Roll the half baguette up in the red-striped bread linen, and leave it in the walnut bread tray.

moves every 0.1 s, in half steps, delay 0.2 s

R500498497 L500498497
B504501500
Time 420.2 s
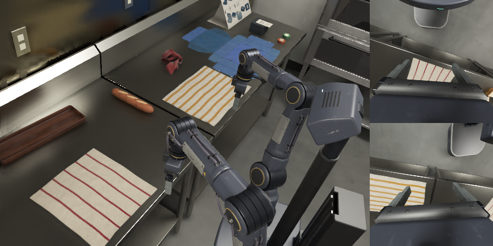C542 R582734552500600500469500405110e616666482 L512728429500600500469500405110e551665362

B513505500
B526509500
R495498496 L495502496 B537514500
B548517500
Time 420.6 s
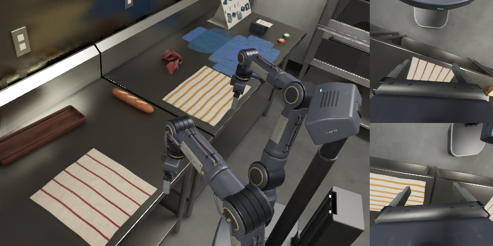C542 R577734552500600500469500405110e610666482 L507727429500600500469500405110e546665362

B554520500
B558521499
B558521499
B556520500
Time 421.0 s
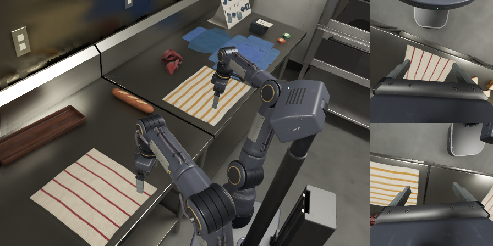C542 R552734551500600500469500405110e586666481 L482728428500600500469500405110e522665361

B551518500
B542515500
B531511500
B519507500
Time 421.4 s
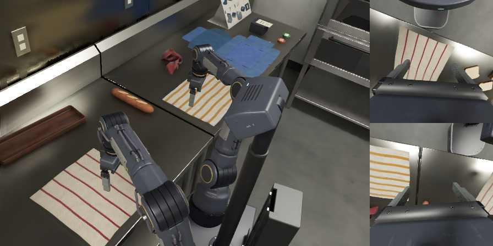C542 R529734551500600500469500405110e563666481 L459728428500600500469500405110e499665360

hold
hold
hold
hold
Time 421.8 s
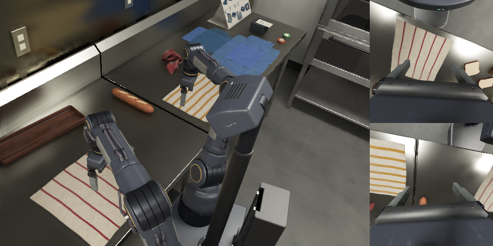C542 R524734551500600500468500405110e558666480 L454728428500600500469500405110e494665360

hold
hold
hold
R489504506501502502471
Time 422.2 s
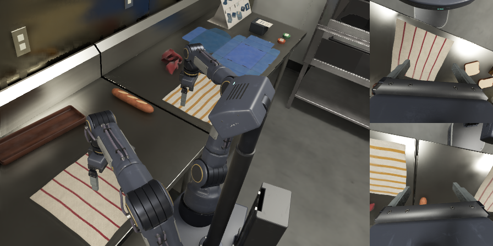C542 R524734551500600500469500405110e558666481 L454728428500600500469500405110e493665360

R473510518
R451520535502504503500
R433526548504508505500
R423532554502510506500
